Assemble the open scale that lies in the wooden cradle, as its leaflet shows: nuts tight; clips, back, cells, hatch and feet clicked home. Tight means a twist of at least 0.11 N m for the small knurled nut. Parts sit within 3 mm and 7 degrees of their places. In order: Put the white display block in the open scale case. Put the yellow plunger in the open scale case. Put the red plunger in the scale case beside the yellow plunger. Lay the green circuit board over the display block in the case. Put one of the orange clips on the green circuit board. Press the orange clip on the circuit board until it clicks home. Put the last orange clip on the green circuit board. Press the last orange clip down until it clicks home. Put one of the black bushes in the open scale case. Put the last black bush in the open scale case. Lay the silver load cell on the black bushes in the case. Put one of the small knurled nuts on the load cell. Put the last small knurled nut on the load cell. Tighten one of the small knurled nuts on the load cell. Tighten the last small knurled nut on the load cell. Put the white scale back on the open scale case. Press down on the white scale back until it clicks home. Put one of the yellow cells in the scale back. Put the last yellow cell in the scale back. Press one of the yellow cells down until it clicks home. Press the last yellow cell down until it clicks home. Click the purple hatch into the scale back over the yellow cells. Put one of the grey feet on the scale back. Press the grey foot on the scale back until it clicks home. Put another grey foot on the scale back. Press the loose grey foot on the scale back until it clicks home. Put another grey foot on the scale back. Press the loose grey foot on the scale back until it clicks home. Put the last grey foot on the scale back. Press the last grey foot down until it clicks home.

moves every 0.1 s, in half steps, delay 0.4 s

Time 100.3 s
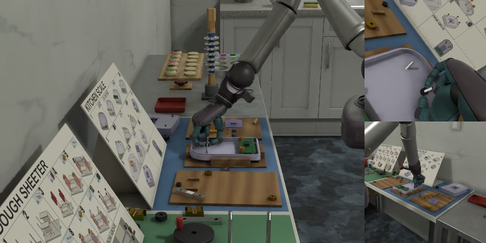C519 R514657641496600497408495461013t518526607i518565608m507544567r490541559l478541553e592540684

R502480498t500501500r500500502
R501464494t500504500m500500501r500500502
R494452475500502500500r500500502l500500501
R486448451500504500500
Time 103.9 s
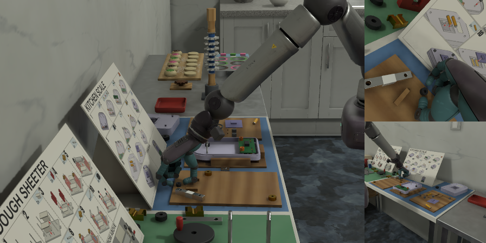C519 R493660582501600501402501482013t517527606i517567608m506543574r490541565l479539559e584546590

hold
Rt500503500i500495500
R504500499t500503500i500500499
hold
Rt500499500i500498499
Rt500499500i500495499m500500499
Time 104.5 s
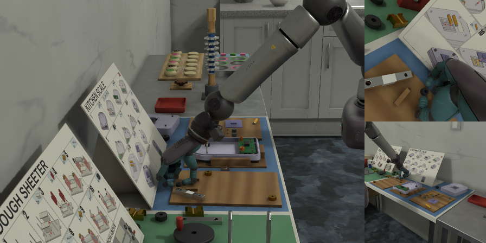C519 R493660581500600501402500482010t518529606i518564608m506543574r490541565l479539559e583547590

Rt500501499i501494498m500500497r500500497l501501498
hold
Rt501503499i501495498m500500497r500500497l501500497
Rm500500497r500500497l500500498
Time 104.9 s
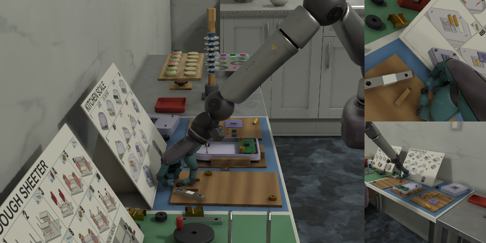C519 R493660581501600501402501482007t517531606i518565608m506543574r490541565l479539559e583547590

Rm500500497l500500498
Rt500502500i500497500m500500497r500500497l500500498
Rm500500497l500501498
R502492502i501497499m500500497r500501498l500501498
